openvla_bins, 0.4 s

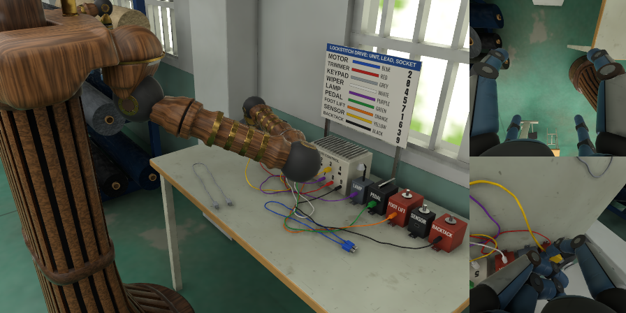R 74 -45 1653, 2 45 89, -1 -89 45, 0, tips 0 33 125, 9 0 164, -1 -29 69, -9 0 164. L -573 -405 1880, 2 89 45, 99 4 -13, 195, tips 0 110 179, 110 0 179, 0 -110 179, -110 0 179. Base. Camera 1640, -2 -89 -45

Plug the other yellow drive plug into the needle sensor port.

169 147 78 130 196 163 0 128 128 128 128 128 128 128 128 128 128 128 128 128 128 128 128 128 128 255 128 128 128 128 128 128 128 128 128 128 128 128 128 128 128
